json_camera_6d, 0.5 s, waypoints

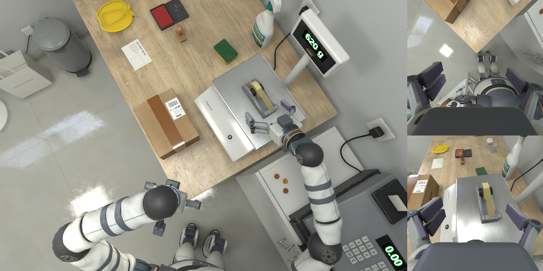R 202 -86 857, -35 -60 72, 91 -40 11, 120. L -85 178 748, 0 18 98, 96 26 -5, 120. Camera 1049, 0 -19 -98
{"right": {"position": [0.202, -0.086, 0.857], "rotation": [-0.220, -0.694, -0.685, 0.910, -0.400, 0.113], "gripper": 0.120}, "left": {"position": [-0.085, 0.178, 0.748], "rotation": [0.264, -0.948, 0.178, 0.964, 0.259, -0.051], "gripper": 0.120}}

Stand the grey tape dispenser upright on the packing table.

{"right": {"position": [0.209, -0.117, 0.876], "rotation": [-0.235, -0.598, -0.766, 0.886, -0.456, 0.084], "gripper": 0.120}, "left": {"position": [-0.085, 0.178, 0.748], "rotation": [0.264, -0.948, 0.178, 0.964, 0.259, -0.052], "gripper": 0.120}}
